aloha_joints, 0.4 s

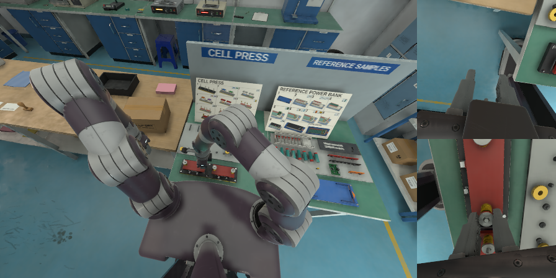R joints -51 27 38 95 1 20 132, 284 89 913, -1 0 -100, 99 13 -1, 22. L joints 43 20 16 125 0 19 -44, 281 393 992, 0 0 -100, -3 -100 0, 35. Torso joints 777. Base. Camera 9 14 1639, 52 9 -85, 16 -99 0
[0.743, 0.347, 0.271, 2.181, -0.005, 0.336, -0.765, 0.37, -0.886, 0.465, 0.666, 1.657, 0.024, 0.354, 2.301, 0.23, 0.777, 0.000, 0.000, 0.000]

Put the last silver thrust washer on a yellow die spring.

[0.743, 0.347, 0.271, 2.180, -0.005, 0.336, -0.765, 0.37, -0.887, 0.486, 0.674, 1.644, 0.026, 0.336, 2.301, 0.21, 0.777, 0.000, 0.000, 0.000]
